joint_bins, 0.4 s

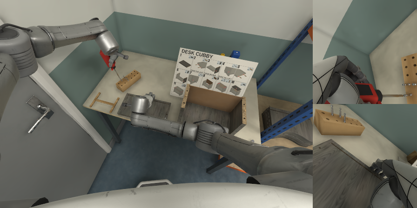R joints 34 6 -64 71 -3 -79 92, 609 18 806, -3 1 -100, 94 -35 -3, 104, tips 6 -37 116, 25 137 118, 7 136 118, -12 136 116. L joints 79 34 -89 54 -127 50 -138, 824 194 1007, 7 35 -93, -99 14 -3, 35, tips 14 -24 134, 23 -75 135, 6 -75 135, -12 -75 131. Torso joints 887. Base. Head -5 56. Camera 128 -5 1573, 55 -5 -83, -9 -100 0

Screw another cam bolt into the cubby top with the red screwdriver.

128 128 128 128 128 128 128 255 128 128 128 128 128 128 128 128 128 128 128 128 127 127 128 126 128 127 128 50 127 128 128 128 128 128 128 128 128 129 128 127 128 128 128 128 128 128
